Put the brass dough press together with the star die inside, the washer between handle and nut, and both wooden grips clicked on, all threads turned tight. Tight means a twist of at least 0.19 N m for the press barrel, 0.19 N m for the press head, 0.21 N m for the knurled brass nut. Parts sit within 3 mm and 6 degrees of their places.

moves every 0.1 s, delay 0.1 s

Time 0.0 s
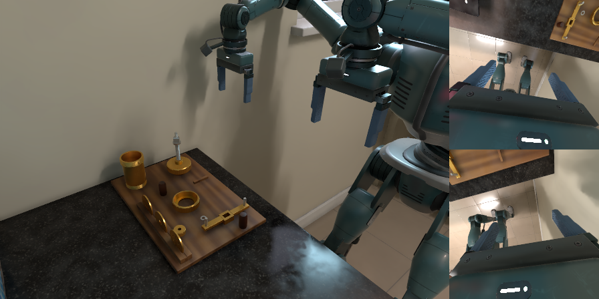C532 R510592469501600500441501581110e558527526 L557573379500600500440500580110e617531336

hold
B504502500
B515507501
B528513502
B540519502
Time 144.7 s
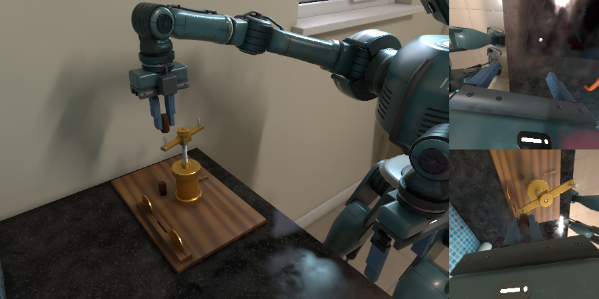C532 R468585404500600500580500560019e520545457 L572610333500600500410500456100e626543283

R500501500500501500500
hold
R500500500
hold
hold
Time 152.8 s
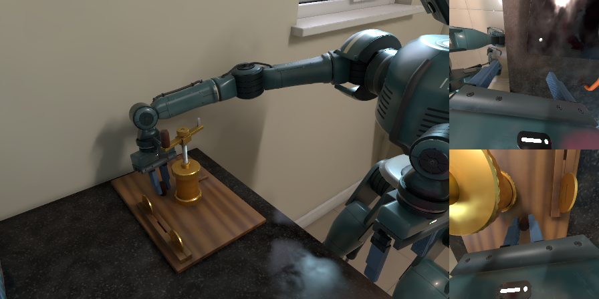C532 R460643420515598485431500428019e518577460 L572610333500600500410500456100e626543283

R501489502
R501482503
R502471507
R503460511
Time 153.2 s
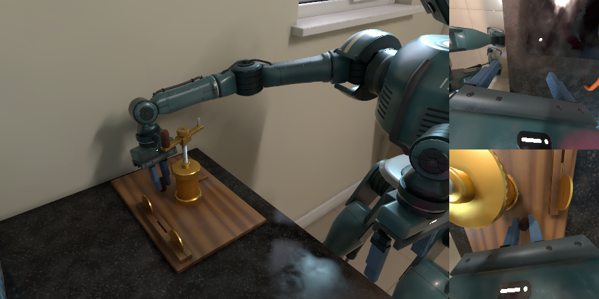C532 R460637421515598485431500428019e518573464 L572610333500600500410500456100e626543283

R505453515
R506451516500500500500e502476522 Le500500500
R507450515500499500500e503476519
R509452513500498500500e503478516
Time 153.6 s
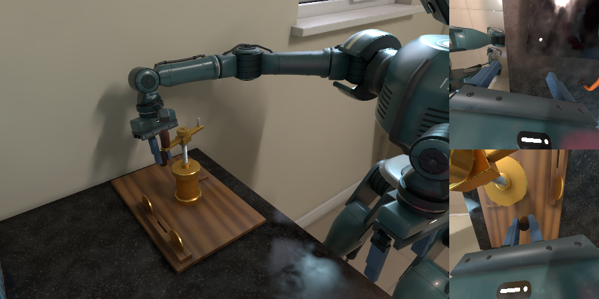C532 R462619427515598485431499428019e518566472 L572610333500600500410500456100e626543283

R514454509500494500500
R521457505501490500500
R528461501501486500500
R533463497501482500500
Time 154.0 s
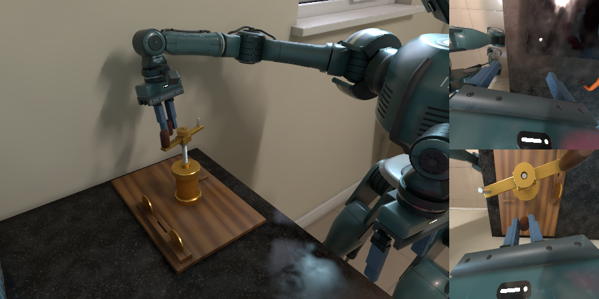C532 R469596431516598488440499420019e521556481 L572610333500600500410500456100e626543283

R537465494500480499500e506484510
R537470493500479499500e507481509
R527488495500481499500e505485506
R514505497500485499500e503493504
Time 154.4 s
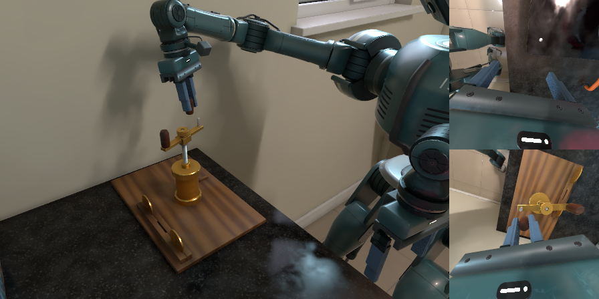C532 R485582428518598493466499406019e524549485 L572610333500600500410500456100e626543283

R505509499500492499500e501496501
Re500499500
hold
hold
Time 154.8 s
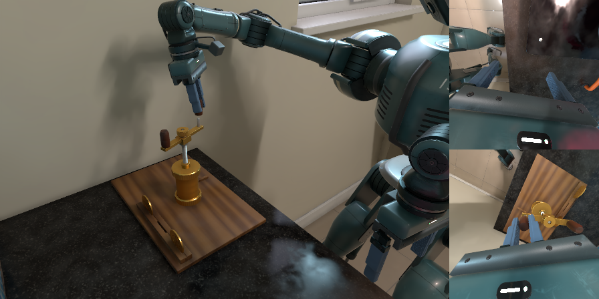C532 R487585428520598495476500403019e524548486 L572610333500600500410500456100e626544283

hold
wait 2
R499502500
R499503500
R499505500500500499500
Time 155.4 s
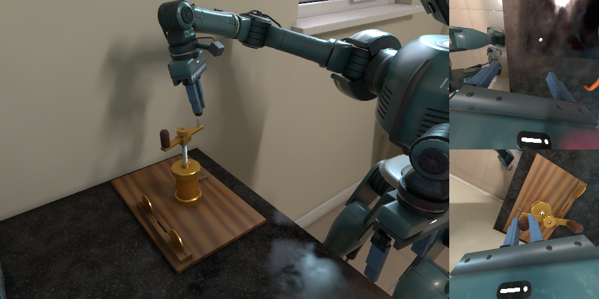C532 R487586428520598495476500403019e524549486 L572610333500600500410500456100e626544283

R499507500
R500509500
R500511500
R500513500
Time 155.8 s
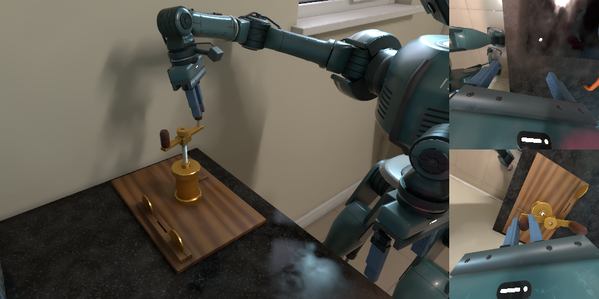C532 R487589428521598495476500403019e523550486 L572610333500600500410500456100e626544283

R499514500
R500514500
R500513500
R499513500
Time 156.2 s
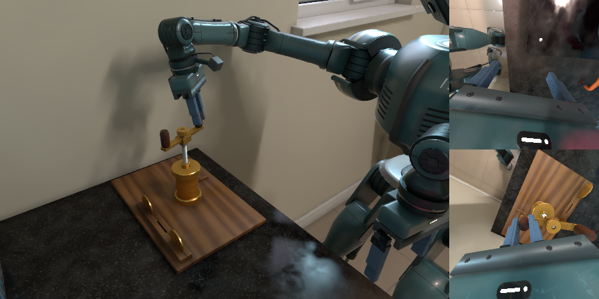C532 R487593428521598495476500403019e523552487 L572610333500600500410500456100e626543283

R499516500
hold
hold
R499515499
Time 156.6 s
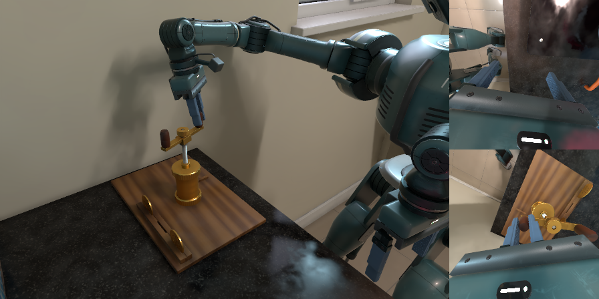C532 R487594428520598494476499403019e523553487 L572610333499600500410500456100e626543283

hold
R499514499
R499510500
R499505500
R499501499e501496500
R500498499
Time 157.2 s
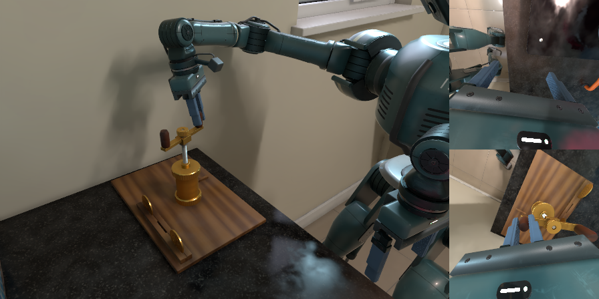C532 R487594428521598495476500403019e523553487 L572610333500600500410500456100e626544283

hold
R500498500
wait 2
R500499500
R500500500500500500517
hold
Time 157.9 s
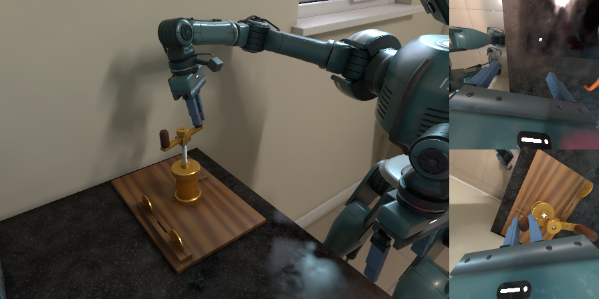C532 R486594428521598495476500403019e523552487 L572610333500600500410500456100e626543283

R500501500500501500500
R500501500
R500499500500499500500
R501490500
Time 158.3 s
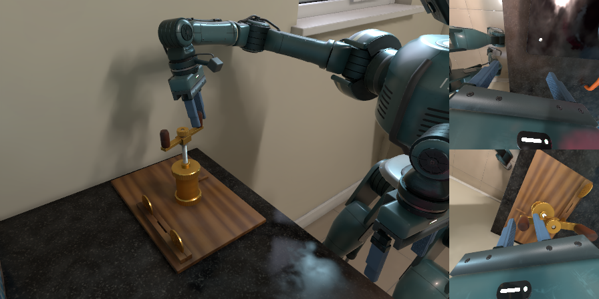C532 R486594428521598495475500403036e523552487 L572610333500600500410500456100e626543283

R502481500500500500500
R508472502500503500500
R516468505500506500500
R528471508500510500500
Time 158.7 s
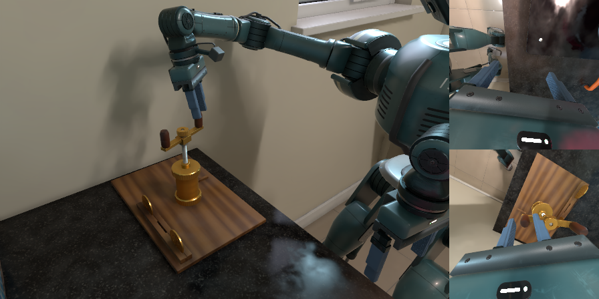C532 R489584428520598494473500404036e525548488 L572610333500600500410500456100e626543283

R537478511500513500500e515492527
R539482511500514500500
R536484510500513500500
R527488507500510499500
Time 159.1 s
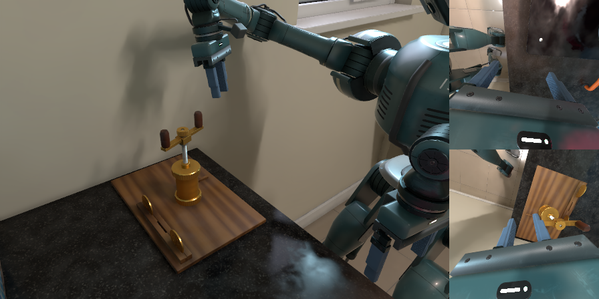C532 R502575432519598491458500409036e530546497 L572610333500600500410500456100e626544283

R517492504500506499500
R507497502500503499500
hold
hold
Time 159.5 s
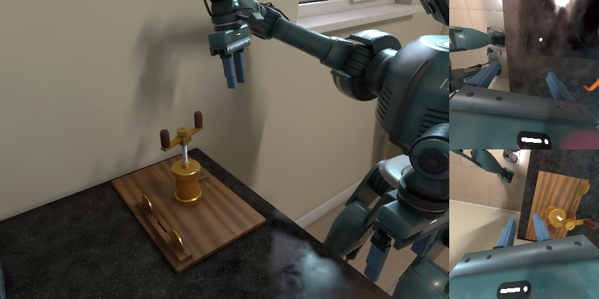C532 R510571435518598489448500414036e533546502 L572610333500600500410500456100e626544283

hold
hold
hold
hold
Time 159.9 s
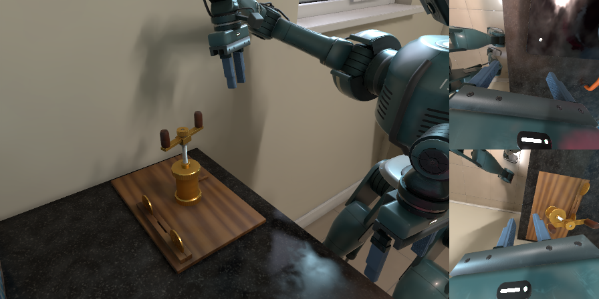C532 R510571435518598489448500414036e533546502 L572610333500600500410500456100e626544283

hold
hold
hold
hold
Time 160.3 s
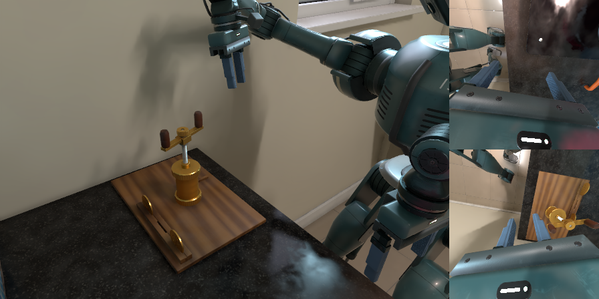C532 R510571435518598489449500414036e533546502 L572610333500600500410500456100e626544283

done
